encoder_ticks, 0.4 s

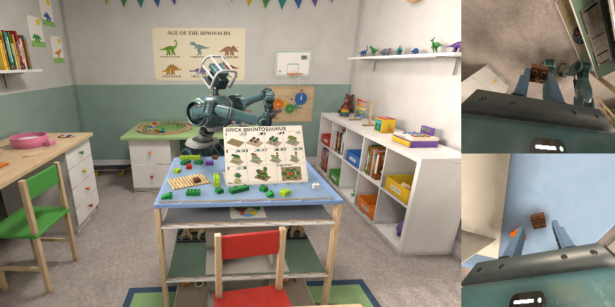R joints 108 33 -119 79 -72 75 -36, 547 -211 65, 0 -1 -100, -97 24 0, 54. L joints 125 67 -114 131 -74 87 -127, 329 252 130, -1 -1 -100, -15 -99 1, 30. Torso joints 257. Base. Camera 1320 -1566 584, -57 77 -31, 80 59 0
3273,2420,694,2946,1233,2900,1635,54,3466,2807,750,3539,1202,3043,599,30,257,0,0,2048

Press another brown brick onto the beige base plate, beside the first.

3248,2408,666,2942,1228,2854,1649,54,3466,2807,750,3540,1202,3043,599,0,257,0,0,2048
